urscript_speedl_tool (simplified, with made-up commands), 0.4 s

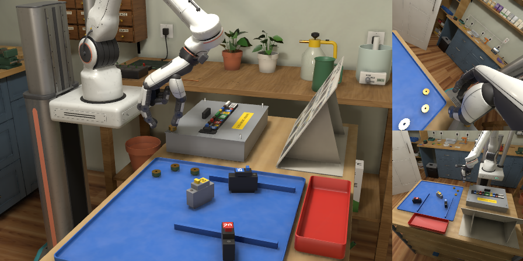R -103 457 1270, 0 100 -2, -100 0 0, 41, tips 21 36 177, 34 98 178, 9 97 178, -14 57 94, -31 55 84. Base. Camera 599, -1 36 93, 100 2 0

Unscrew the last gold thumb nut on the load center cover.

speedl(in_tool([-0.123, -0.022, 0.000, 0.00, -0.01, 1.74]), a=5)
rq_move(180)
set_thumb([0.000, 0.000, 0.000])
set_index([0.000, 0.000, 0.000])
set_middle([0.000, 0.000, 0.000])
set_ring([0.000, 0.000, 0.000])
set_little([0.000, 0.000, 0.000])
set_base([0.000, 0.000, 0.000])
